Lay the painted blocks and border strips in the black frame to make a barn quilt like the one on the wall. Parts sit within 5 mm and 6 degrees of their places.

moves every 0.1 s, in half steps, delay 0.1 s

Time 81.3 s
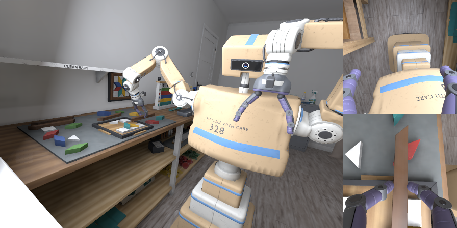C513 R457571500526586543585501447019t500482646i500519647e477475485 L573528367500600500417501555126t500575646i500426647e628462351

R492502388e462506444
R493502398
R495502415497500501500
R497500443
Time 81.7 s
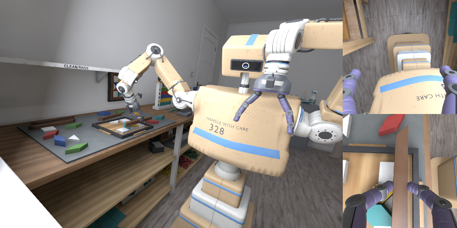C513 R455571478526586544585501447019t500482646i500519647e471476474 L573528367500600500417501555126t500575646i500426647e628462352

R500500475
R501498494
R502498501498500499500
R502496501498500499500
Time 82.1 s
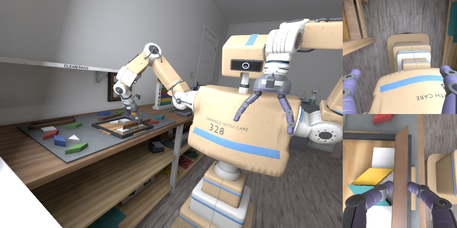C513 R455572473526587543585501447019t500482646i500519647e470477472 L573528367500600500417501555126t500575646i500426647e628462352

hold
hold
R502512501497500501500
R502528501496500503500
